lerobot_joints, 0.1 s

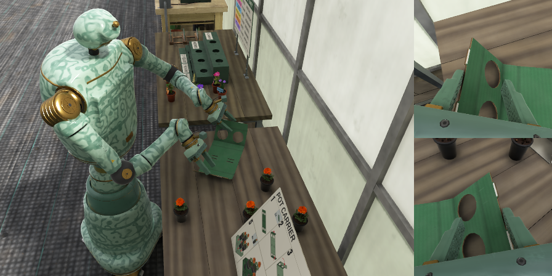R joints 40 2 -62 92 25 -116 -87, 520 -15 892, 70 -19 -69, -3 -97 23, 57. L joints 26 46 -40 113 32 -83 -114, 530 298 894, 72 14 -68, -3 -97 -23, 56. Torso joints 353. Base. Camera 831 -1029 1919, -24 74 -63, 95 31 1
{"right_j1.pos": 40.4, "right_j2.pos": 2.3, "right_j3.pos": -61.8, "right_j4.pos": 92.3, "right_j5.pos": 25.3, "right_j6.pos": -116.5, "right_j7.pos": -87.0, "right_grip.pos": 52, "left_j1.pos": 26.4, "left_j2.pos": 46.0, "left_j3.pos": -39.6, "left_j4.pos": 113.5, "left_j5.pos": 32.5, "left_j6.pos": -83.5, "left_j7.pos": -114.1, "left_grip.pos": 51, "t1.pos": 353.1, "forward.pos": 0.0, "left.pos": 0.0, "turn_left.pos": 0.0}

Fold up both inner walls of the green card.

{"right_j1.pos": 42.2, "right_j2.pos": -4.3, "right_j3.pos": -61.5, "right_j4.pos": 87.4, "right_j5.pos": 25.4, "right_j6.pos": -121.6, "right_j7.pos": -87.3, "right_grip.pos": 51, "left_j1.pos": 28.3, "left_j2.pos": 40.2, "left_j3.pos": -40.2, "left_j4.pos": 115.6, "left_j5.pos": 32.9, "left_j6.pos": -94.8, "left_j7.pos": -113.0, "left_grip.pos": 51, "t1.pos": 352.6, "forward.pos": 0.0, "left.pos": 0.0, "turn_left.pos": 0.0}
